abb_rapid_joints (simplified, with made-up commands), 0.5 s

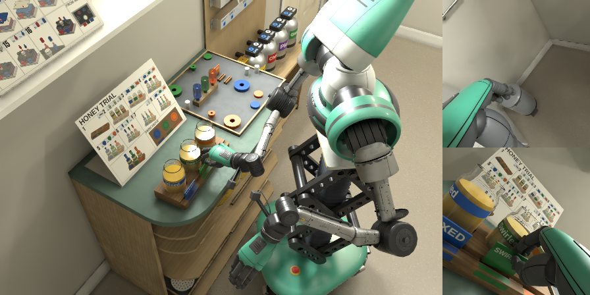R joints 30 1 -69 86 -42 -109 87, 450 -7 869, 34 -37 -86, 72 -49 49, 0, tips 19 57 118, 22 68 127, 4 71 126, -9 33 68, -19 34 62. L joints -24 40 34 133 29 -87 38, 350 455 970, -1 1 -100, -82 -57 0, 96, tips 15 12 123, 21 -106 124, 4 -106 125, -12 -107 122, -28 -104 102. Torso joints 319. Base. Camera 448 1001 2083, -3 -67 -74, -100 5 -1
T_ROB_R: MoveAbsJ [30.4,0.9,-69.0,85.9,-41.5,-109.2,86.9], v10, fine, tool0;
T_ROB_R: g_MoveTo 0.0;
T_ROB_R: Set_thumb [18.6,57.4,117.5];
T_ROB_R: Set_index [22.1,67.6,126.5];
T_ROB_R: Set_middle [4.5,71.3,125.8];
T_ROB_R: Set_ring [-8.9,33.0,67.5];
T_ROB_R: Set_little [-19.5,33.7,61.7];
T_ROB_L: MoveAbsJ [-23.6,40.4,34.1,132.7,29.1,-86.9,37.5], v10, fine, tool0;
T_ROB_L: g_MoveTo 96.0;
T_ROB_L: Set_thumb [15.1,12.0,123.1];
T_ROB_L: Set_index [21.1,-105.7,124.2];
T_ROB_L: Set_middle [4.0,-106.2,125.3];
T_ROB_L: Set_ring [-12.5,-106.9,121.5];
T_ROB_L: Set_little [-28.1,-104.4,102.2];
Set_torso [318.6];
Set_base [0.0,0.0,0.0];

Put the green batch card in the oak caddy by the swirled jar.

T_ROB_R: MoveAbsJ [29.1,2.7,-68.0,88.0,-39.1,-106.5,91.5], v30, fine, tool0;
T_ROB_R: g_MoveTo 0.6;
T_ROB_R: Set_thumb [19.7,59.3,113.0];
T_ROB_R: Set_index [21.5,60.2,124.8];
T_ROB_R: Set_middle [3.5,63.4,123.6];
T_ROB_R: Set_ring [-9.8,33.1,67.4];
T_ROB_R: Set_little [-18.5,34.1,61.5];
T_ROB_L: MoveAbsJ [-23.6,40.4,34.1,132.7,29.1,-86.8,37.5], v10, fine, tool0;
Set_base [0.1,0.0,0.0];
